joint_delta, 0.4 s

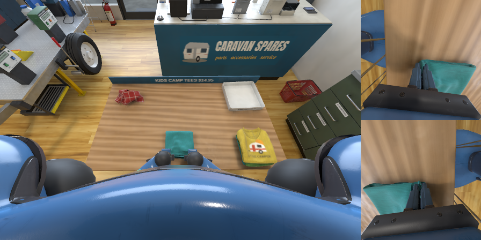R joints -53 -28 126 -12 -89 -38, 246 -68 19, 25 0 -97, -97 -1 -25, 8. L joints -50 -29 127 -11 -88 -40, 248 80 20, 25 0 -97, 97 2 25, 8. Torso joints 701. Base. Head 0 62. Camera 93 0 807, 47 0 -88, 0 -100 0

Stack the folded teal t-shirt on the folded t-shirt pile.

R506503500500498498499 L495501500493499498499 B500500500
